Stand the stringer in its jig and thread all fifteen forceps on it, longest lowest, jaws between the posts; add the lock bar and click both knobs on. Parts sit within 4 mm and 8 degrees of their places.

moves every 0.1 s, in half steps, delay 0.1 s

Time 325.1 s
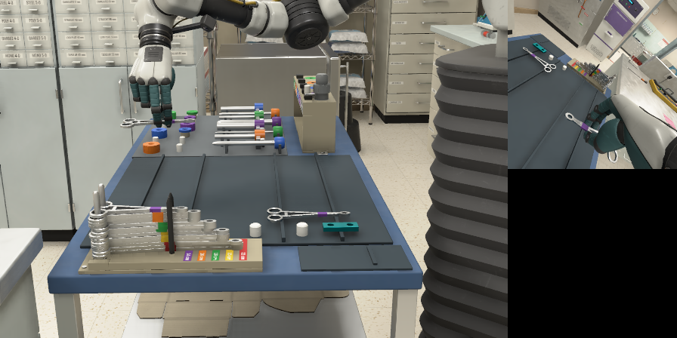C518 R458572548500600500500500400005t515536624i524555625m506557625r490543556l478542550e529531602

hold
R503496503
hold
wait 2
B501501500
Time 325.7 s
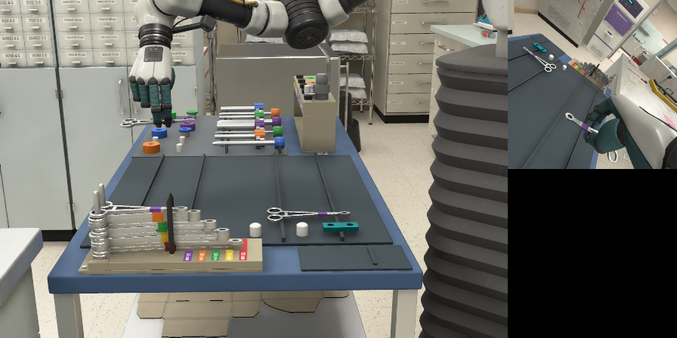C518 R458572549500600500500500400005t515536624i524555625m506557625r490543556l478542550e529531602

B506506503
B517515509
B528526515
B536533519
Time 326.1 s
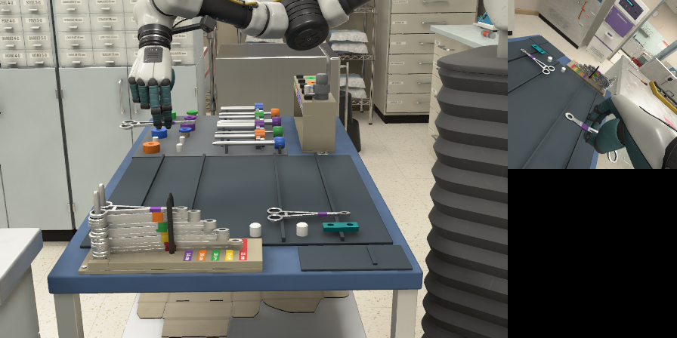C518 R459572543500600499502499400005t515536624i524555625m506557625r490543556l478542550e528531597

R501498483503500500500 B539537520
B536534519
B529527515
B518516509
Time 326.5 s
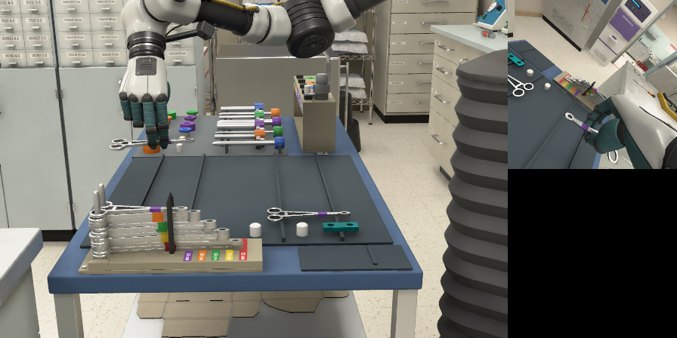C518 R461572508500600501508501400005t515536624i524555625m506557625r490543556l478542550e528532571

hold
hold
hold
hold
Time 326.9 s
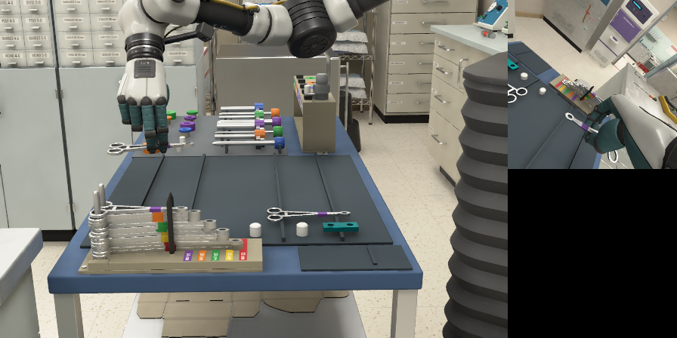C518 R461572506500600500508500400005t515536624i524555625m506557625r490543556l478542550e528531564

hold
hold
Rt503515495
hold
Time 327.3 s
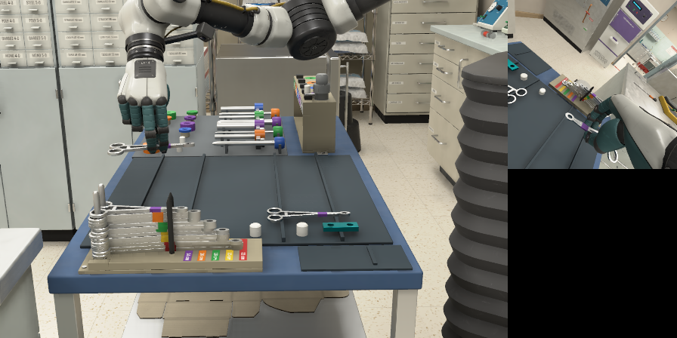C518 R461572505500600500508500400005t515536624i524555625m506557625r490543556l478542550e528532563

hold
hold
hold
hold
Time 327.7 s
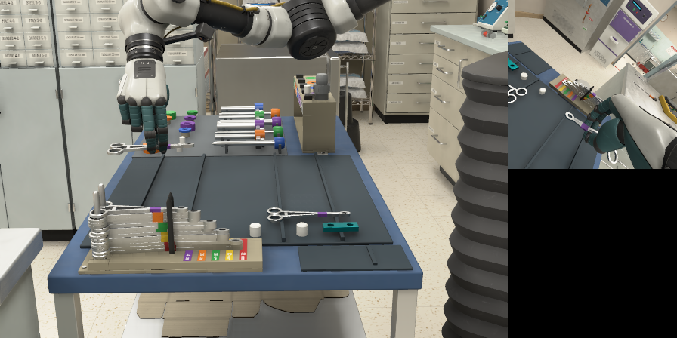C518 R461572505500600500508500400005t516535624i524555625m506557625r490543556l478542550e528531563

hold
hold
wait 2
R505496496
R504494486
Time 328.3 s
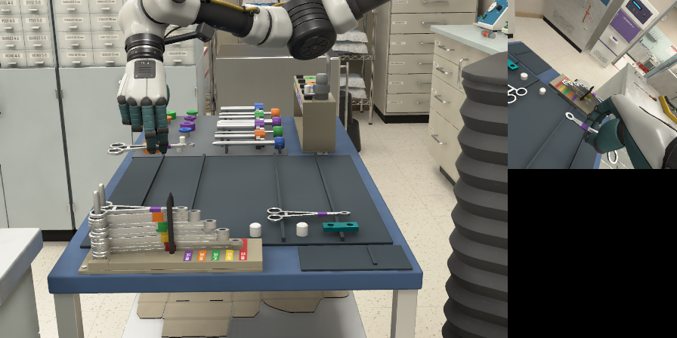C518 R461572505500600500508500400005t516535624i524555625m506557625r490543556l478542550e528531563

R505492462500502500500
R504488436500504500500
R503486408500506500500
R502484394500506500500
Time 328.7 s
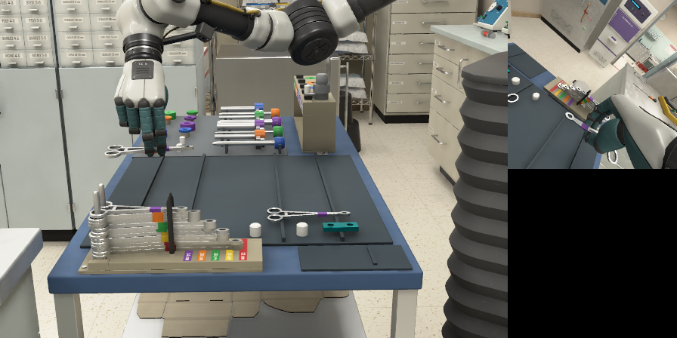C518 R461571497501600500507500400005t516535624i524555625m506557625r490543556l478542550e528533557

R503486385500508500500
R504490390500508503500
R504506405500506503500
R503524429500504503500
